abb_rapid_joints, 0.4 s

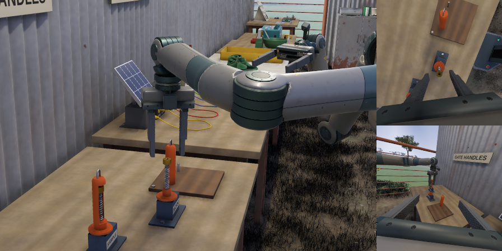R joints 12 32 42 143 -76 89 -10, 424 -278 342, 56 80 -21, 82 -58 0, 128. L joints 87 36 -79 89 -93 98 -16, 671 226 192, 0 0 -100, -93 -38 0, 66. Torso joints 722. Base. Camera 408 1411 627, 17 -94 -29, -98 -18 2
T_ROB_R: MoveAbsJ [11.8,32.1,41.8,142.7,-76.2,89.5,-9.6], vmax, fine, tool0;
T_ROB_R: g_MoveTo 128.0;
T_ROB_L: MoveAbsJ [86.7,36.4,-78.9,88.6,-93.1,98.5,-16.2], vmax, fine, tool0;
T_ROB_L: g_MoveTo 66.0;
Set_torso [721.9];
Set_base [0.0,0.0,0.0];

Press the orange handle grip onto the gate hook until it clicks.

T_ROB_R: MoveAbsJ [11.7,32.0,41.8,142.7,-76.2,89.5,-9.7], vmax, fine, tool0;
T_ROB_L: MoveAbsJ [86.4,38.2,-76.9,98.3,-96.3,91.6,2.6], vmax, fine, tool0;
T_ROB_L: g_MoveTo 66.5;
Set_torso [722.7];
